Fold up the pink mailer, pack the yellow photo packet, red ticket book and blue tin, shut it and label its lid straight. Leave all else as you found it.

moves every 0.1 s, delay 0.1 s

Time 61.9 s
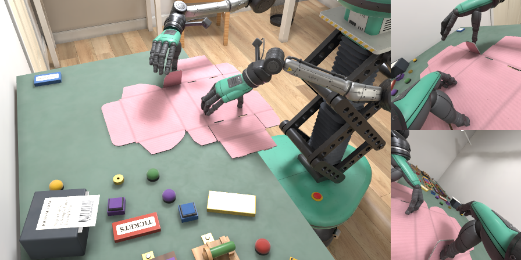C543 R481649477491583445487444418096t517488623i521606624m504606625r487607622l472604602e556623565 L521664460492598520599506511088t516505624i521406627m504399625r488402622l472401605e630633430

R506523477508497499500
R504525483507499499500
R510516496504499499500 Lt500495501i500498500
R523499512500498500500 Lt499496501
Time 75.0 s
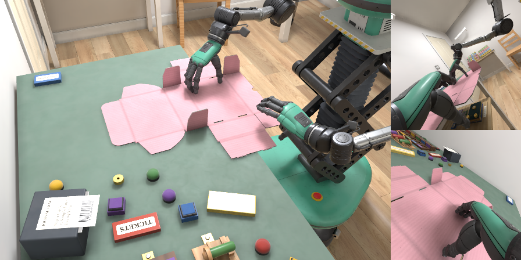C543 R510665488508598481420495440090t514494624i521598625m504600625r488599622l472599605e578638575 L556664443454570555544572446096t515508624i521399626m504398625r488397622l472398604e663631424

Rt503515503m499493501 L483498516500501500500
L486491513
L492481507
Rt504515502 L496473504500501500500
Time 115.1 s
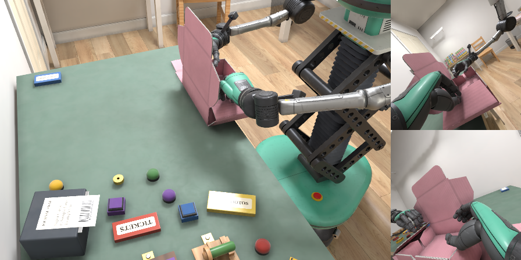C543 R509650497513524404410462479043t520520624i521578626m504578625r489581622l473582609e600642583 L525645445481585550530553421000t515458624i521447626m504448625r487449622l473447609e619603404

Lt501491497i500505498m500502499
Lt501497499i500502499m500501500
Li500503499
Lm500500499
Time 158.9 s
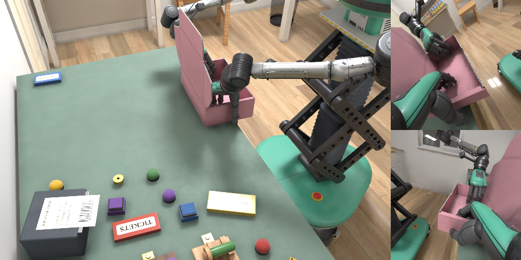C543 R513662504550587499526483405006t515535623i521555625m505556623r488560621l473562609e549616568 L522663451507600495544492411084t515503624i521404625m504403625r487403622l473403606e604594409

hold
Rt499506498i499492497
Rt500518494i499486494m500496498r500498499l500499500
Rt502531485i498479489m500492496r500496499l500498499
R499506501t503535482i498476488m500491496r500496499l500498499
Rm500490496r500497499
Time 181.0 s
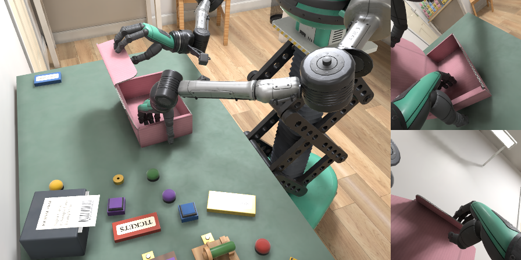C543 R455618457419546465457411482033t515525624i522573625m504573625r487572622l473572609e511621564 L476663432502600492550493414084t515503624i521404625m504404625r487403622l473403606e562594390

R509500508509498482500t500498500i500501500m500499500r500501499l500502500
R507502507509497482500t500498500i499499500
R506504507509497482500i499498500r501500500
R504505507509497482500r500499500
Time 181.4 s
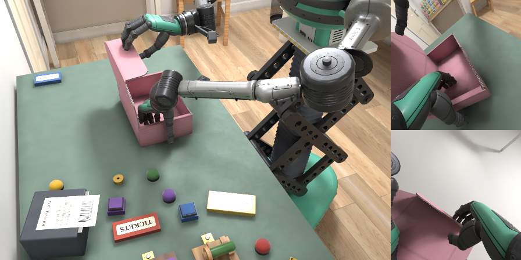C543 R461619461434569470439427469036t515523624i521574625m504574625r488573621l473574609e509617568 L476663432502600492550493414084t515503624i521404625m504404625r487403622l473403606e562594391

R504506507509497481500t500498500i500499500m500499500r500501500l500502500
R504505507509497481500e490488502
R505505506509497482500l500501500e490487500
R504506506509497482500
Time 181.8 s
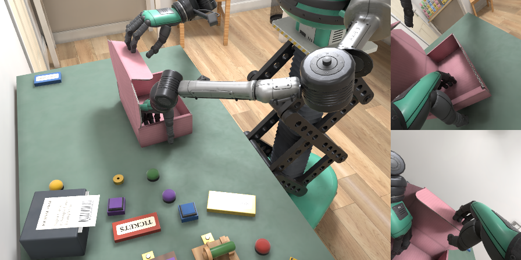C543 R465620464454586477425449459038t515521624i521573625m504576626r488573621l473575609e505613568 L476663432502600492550493414084t515503624i521404625m504404625r487403622l473403606e562594390

R504506506509497481500t500498500i500501500m500499499r500501500l500501500
R502508508508496482500
R499508511507494483500i500501500r500501500
R493511517505492484500i500501500m500501500l500501500
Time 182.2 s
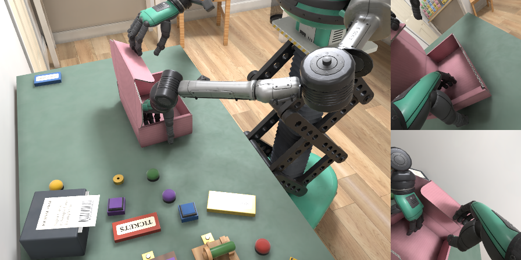C543 R468623468477596486418473449040t514519624i521574625m504574624r488574621l473576609e503609569 L476663432502600492550493414084t515503624i521404625m504404625r487403622l473403606e562594391

R487514523503489486500t501499500i500502500m500502500r500502500l500502500
R482516528500486487500t501498500m500504501r500502500l500502500
R479516531498484488500t500499500m500503501
R477517532497484488500m500499500
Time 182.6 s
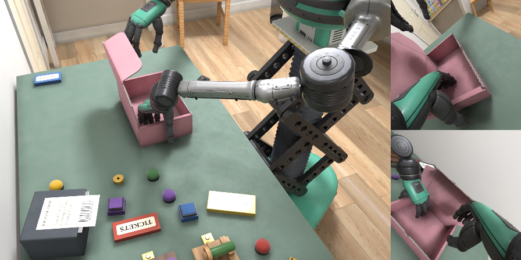C543 R463628479497599485425488434044t515518624i521576625m504578625r487576621l473578609e506605581 L476663432502600492550493414084t515503624i521404625m504404625r487403622l473403606e562594391

R477518532497484488500t500499500m500499500
R476518531498484488500m500499500 Lm498484501
R476518531498484488500
R477519530498484489500
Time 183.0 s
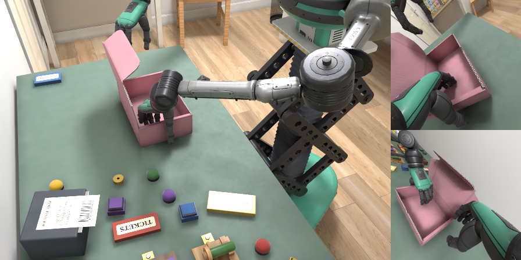C543 R455634492517597483440497420044t515517624i521576625m504577625r487576621l473578609e508602587 L476663432502600492550493414084t515503624i521404625m504404625r487403622l473403606e562594391

R477519530497484489500
R483514522498487491500
R490507510 Lm498483500
R496503502500498499500
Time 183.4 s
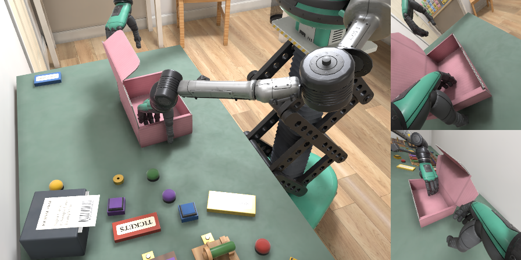C543 R450639501530594484455500411044t515517624i521576625m504577625r487576621l473578609e506603584 L476663432502600492550493414084t515503624i521404625m504405625r487403622l473403606e562594391

hold
hold
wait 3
R497502500
hold
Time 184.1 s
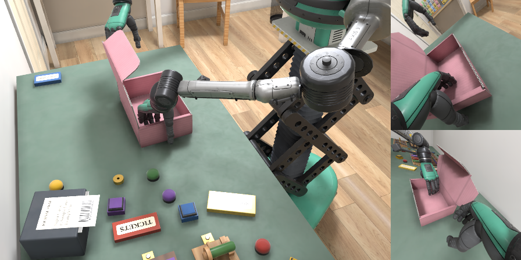C543 R450639501530594484455500411044t515517624i521576625m504577625r487576621l473578609e506603585 L476663432502600492550493414084t515503624i521404625m504404625r487403622l473403606e562594391

hold
R496502499499501499500
R488503496496504495500
R479504493493508490500
R474504491491511487500
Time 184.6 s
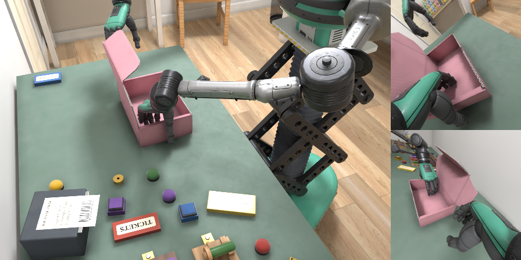C543 R448639500533592480452499413044t515517624i521576625m504577625r487576621l473578609e505604581 L476663432502600492550493414084t515503624i521404625m504404625r487403622l473403606e562594391

R473504491491511487500
R473504491491511487500
R473503491491511487500
R475504490490511487500
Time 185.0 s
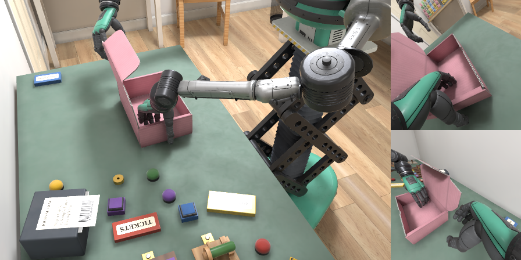C543 R438640496545581463438498421044t515517624i521576625m504577625r487576621l473578609e502606572 L476663432502600492550493414084t515503624i521404625m504404625r487403622l473403606e562594391

R477504489490511488500
R486505485490511488500
R495504482489510488500
R507504481489509489500e510514505
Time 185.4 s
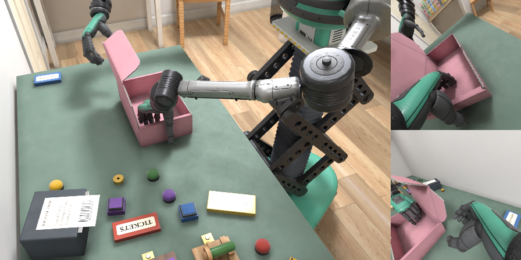C543 R432640490551566444427499432044t515517624i521576625m504577625r487576621l473578609e501608564 L476663432502600492550493414084t515503624i521404625m504404625r487403622l473403606e562594391

R516503484491509491500
R524502495494509494500
R528500504497510497500
R531499504500512498500
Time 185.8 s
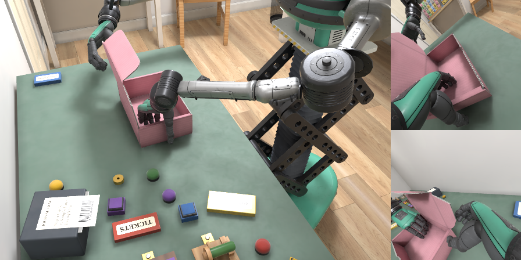C543 R440640485549554431419500442044t515517624i521576625m504577625r487576621l473578609e509614576 L476663432502600493550493414084t515503624i521404625m504404625r487403622l473403606e562594390

R532499497501514497500
R530499488502515494500
R527498481503515492500t500498500i501500500m500502500r500503500l500503500
R522497475503515490500i501499500
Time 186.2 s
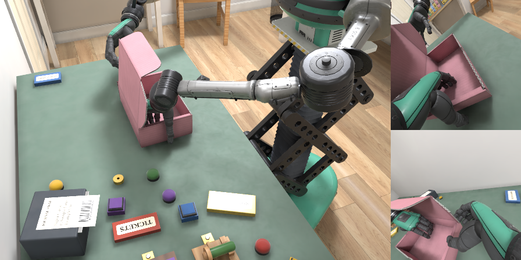C543 R451639484537553424408506460046t515517624i520579625m504577625r487576621l473578609e516611590 L476663432502600492550492414084t515503624i521404626m504405625r487403622l473403606e562594390

R517497472503515489500
R510496470502514489500e493502489
R503497472502515489500t500496500i502499500m500503500r500503500l500503500
R496496474502515489500i501502500 Li500499499
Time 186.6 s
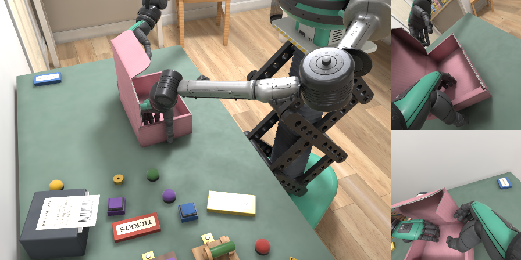C543 R458637474527551418404520481048t515516624i521578625m504579625r487579621l473581609e515611587 L476663432502600492550492414084t515503624i521404625m504404625r487403622l473403606e562594391

R492498476502516489500i501503500m500502500 Li500499500
R487499478501516490500i500503500
R484501479500515490500t500498500i500505500m500502500r500502500l500502500 Li500501500
R481502480500513491500t500497500i500507500m500503500r500503500l500503500 Li500501500
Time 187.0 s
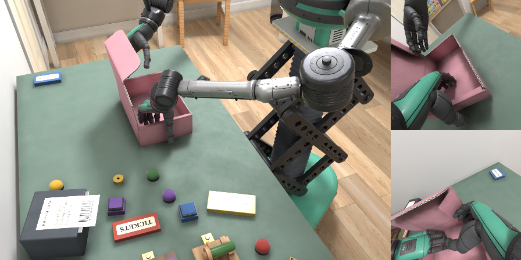C543 R455636465516549414406534503053t515512624i521579625m504582625r487582621l473584609e513617577 L476663432502600492550492414085t515503624i521403625m504404625r487403622l473403606e562594391

R481504483500511492500i500508500 Lm498484501
R489505490501507495500
R501505497503501499500i500506500m500502500
R515504505506493503500
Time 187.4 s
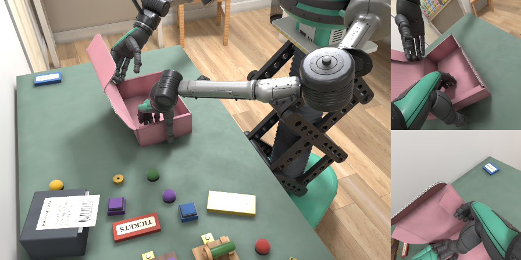C543 R451636460508548413410542515059t515509624i521583625m504584625r487585621l473587609e512619570 L476663432502600492550493414085t515503624i521403625m503403625r487403622l473403606e562594391

R526502512507487506500
R532501516507484508500i500504500m500499500e504488530
R533500516507483509500 Lm500485500
R533499516508483509500i500500501
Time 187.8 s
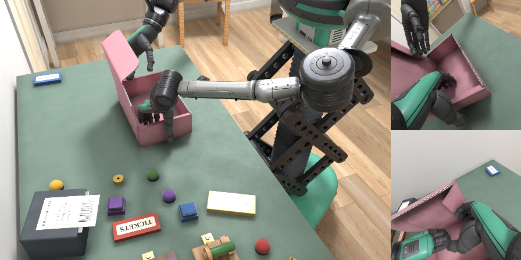C543 R463636465517557419406533503062t515509624i521588625m504585625r487585621l473587609e513616581 L476663432502600493550493414085t515503624i521403625m503403625r487403622l473403606e562594390

R530498515507484508500i500498500 Lm500486501
R519500510505490505500i500496500
R506502504
R499502500501499500500i500498500
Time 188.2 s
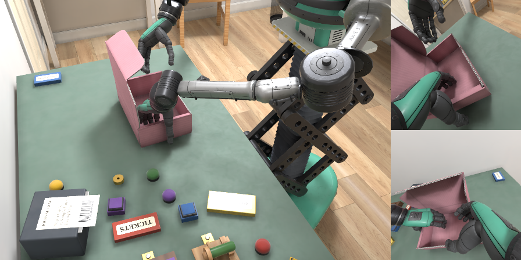C543 R474635470524565428404524489061t515509624i521586625m504584625r487585621l473587609e515612587 L476663432502600492550493414085t515503624i521403625m504403625r487403622l473403606e562594390

hold
hold
Lm500487501
hold
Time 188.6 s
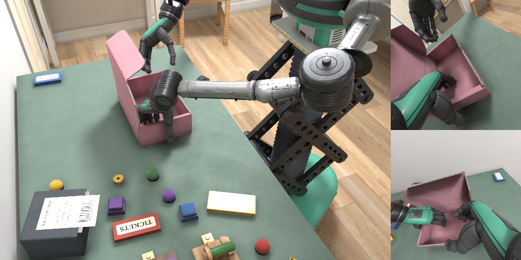C543 R474635470525565428404524488060t515509624i521584625m504584625r487585621l473587609e515612587 L476663432502600493550493414085t515503624i521403625m504403625r487403622l473403606e562594390

R497502500 L503515500t500502500i500499500m500485501r500499500l500498499
L504510499
L504502497i500499500
L505490495
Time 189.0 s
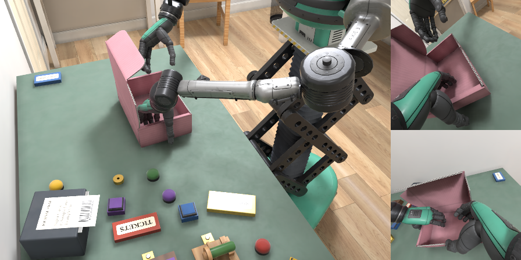C543 R474636470525565428404524488060t515509624i521584625m504584625r487585621l473587609e515612587 L477662431503600492550491414089t515505624i521402625m503399626r487402622l473402606e562594390

R499500500501497501500 L505480494
R501500499504492504500 L504472492499500499500m500504499
R502502497506487506500 L505473493501499500500t500498500i500502500m500508499r500502500l500501500
R502502495507485507500 L506479494503498501500m500513499
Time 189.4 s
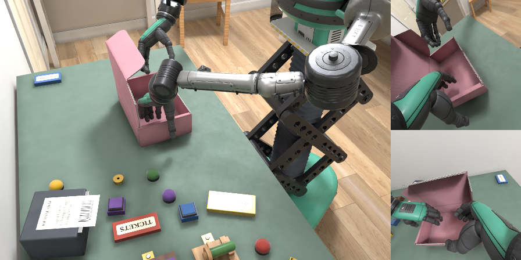C543 R474636470529569434404520480060t515509624i521584625m504584625r487585621l473587609e513611586 L479653428505599491550490414091t515504624i521403625m504394625r487402622l473403606e565589387

R501503495508484508500 L506485496505497502500t500491501i500504500m500502500
R501503496508484508500 L507491497506497504500t500496500i500502500m500501500r500501500l499500500
R501502496508484508500 L507494497506496504500t500496500i500505500m500505500r500505500l499501501
R501502496508484508500 L508496498507496504500m500510500
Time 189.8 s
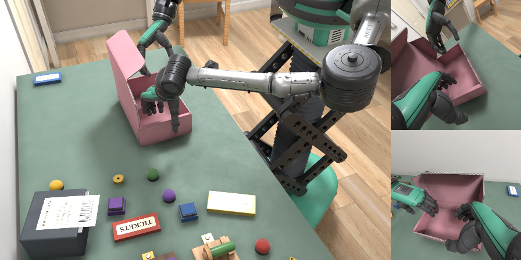C543 R474638469534579449409514460060t515509624i521584625m504584625r487585621l473587609e509609583 L481649427500600498554498416080t515498624i521407625m504400625r487405622l473408608e571589383

R501502496508484508500 L508495499507496504500t500496500i500505500m500512500r500505500l499502501
R501502496508484507500 L508495499507496505500t500490500i500505500m500501500r500504500
R501502495507484507500 L508495499507495505500t500498500i500502500m500501500r500501500l500504501
R501501495507484508500 L509494498507495506500t500498500i500503500m500505500r500504500
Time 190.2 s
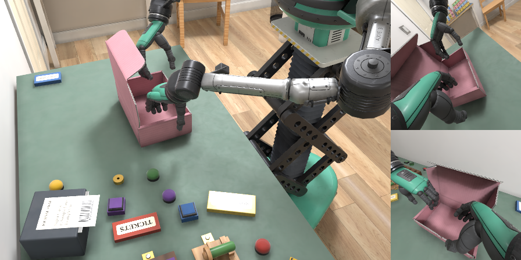C543 R475639468535587466419510442060t515509624i521584625m504584625r487585621l473587609e505607578 L484646427493599508559510420066t515491624i521413625m504408625r487411622l472410609e579589380

R500502495508484508500 L511494498506495506500t500499500i500504500m500505500r500505500l500504500
R499502494508484508500 L513493498505495507500m500505500l500502500
R496508490507484508500 L515492498505495507500t500496500m500501500
R489516485505484508500 L517492498504494508500t500490500i500505500m500503500
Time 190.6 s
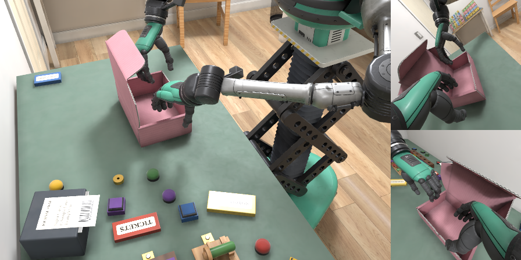C543 R474640466530594484433509426060t515509624i521584625m504584625r487585621l473587609e502605572 L489643426483597514563522425060t515490624i521416625m504414625r487415622l473414609e589589377

R487525482503486506500 L518492498504494509500t500497500i500502500m500504500r500503500l500503500
R489533486502489504500e497505480 L519492497504494510500t500495500i500504500m500503500
R494538492502491503500 L519492497503494510500t500503500i500499500m500503500
R496540496502493503500 L519491498503494509500i500499500
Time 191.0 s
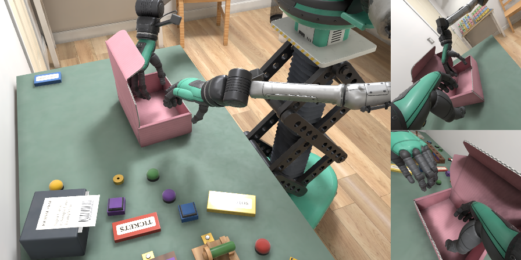C543 R469653460527596493447508416060t515509624i521584625m504584625r487585621l473587609e500607563 L496640425468593517565534432051t515484624i521420625m504418625r487418622l473417609e603586375

R498536498502495502500 L519491498503494509500t500501500i500501500m500501500r500503500l500502500
R499526499501497501500 L519491498503494510500t500494500i500504500
R500514499 L515493498503495508500t500499500i500502500m500502500r500501500
R501506500 L508496499502497504500t500496500i500502500r500501500
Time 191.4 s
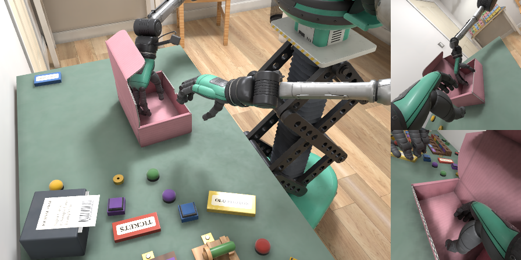C543 R469664460525597495452509413060t515509624i521584625m504584625r487584621l473587609e502610560 L503636424455588517565545439048t515483624i521422625m504419625r487421622l473419609e615581375

Rm500501500 L502499500t500502500i500499500m500502500e506503501
R500502501r500501501 Le504509502
Li500499500
Le503509502
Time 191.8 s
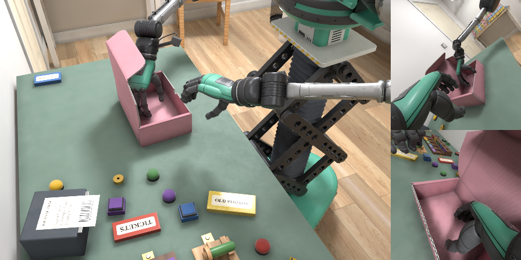C543 R468664460525597495451508413060t515509624i521584625m504584625r488584621l473587609e502610560 L503636424454587517565546440049t515485624i521421625m504421625r487421622l473419609e616583376

Le503512503
Le505512503
Le504510503
Le505513504
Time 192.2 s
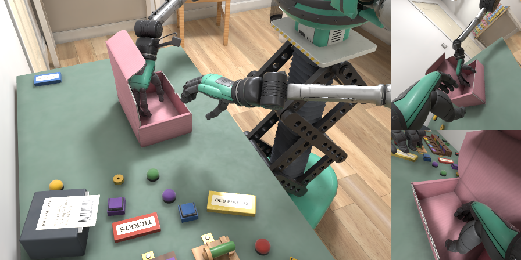C543 R468664460524597495451508413060t515509624i521584625m504585625r488584622l473587609e502611560 L503636424454587517565546440049t515485624i521421625m504421625r487421622l473419609e618587377

Le505515505
Le506519507
Le505523509
R500503501r499502500 L501499499500499501500t500498500i500502500m500503500r500502500l500502500e509521509
